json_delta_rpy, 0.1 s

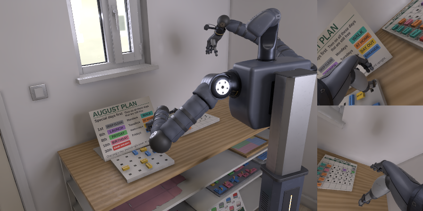R 613 -55 516, 0 0 -100, 100 0 0, 96, tips 15 -12 123, 21 106 124, 4 106 125, -13 107 122, -28 104 102. L 465 399 89, 6 1 -100, -96 -26 -7, 30, tips 15 -24 124, 24 -69 126, 7 -70 125, -10 -40 66, -21 -39 59. Base. Camera -791 726 745, 90 -26 -34, -29 -95 -6

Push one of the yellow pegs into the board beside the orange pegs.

{"left": {"position": {"x": -10.1, "y": 20.8, "z": -2.5}}}
